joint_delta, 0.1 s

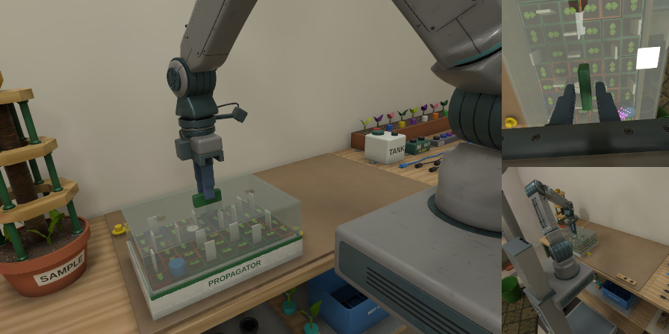R joints -74 38 -42 109 34 46 104, 421 328 950, 2 0 -100, -100 0 -2, 26. Torso joints 558. Camera -148 527 1206, 83 -45 -34, -50 -86 -7

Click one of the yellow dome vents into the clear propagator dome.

R505438485540478506468500
